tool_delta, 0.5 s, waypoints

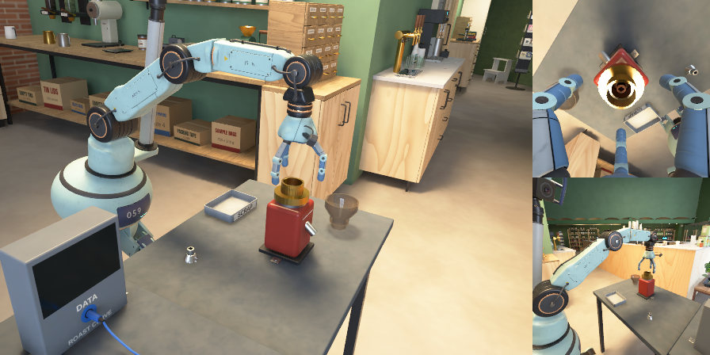R 92 393 932, 0 100 0, -97 0 22, 119, tips 0 -68 147, 58 34 147, -59 33 146. Base. Camera 626, 2 40 91, 100 -5 0

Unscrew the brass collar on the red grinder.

R499501542500500500487t500506501i493496501m508496501 B500500500
